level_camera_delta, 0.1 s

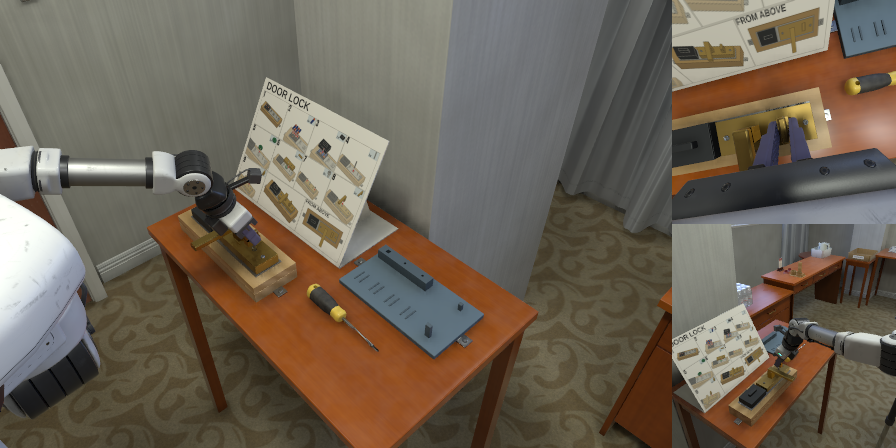R -205 756 847, 31 91 26, 66 -1 -75, 15. Base. Camera 865, -2 65 76, 100 4 0

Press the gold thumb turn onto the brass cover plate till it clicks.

R501500500500500500485 B500500500
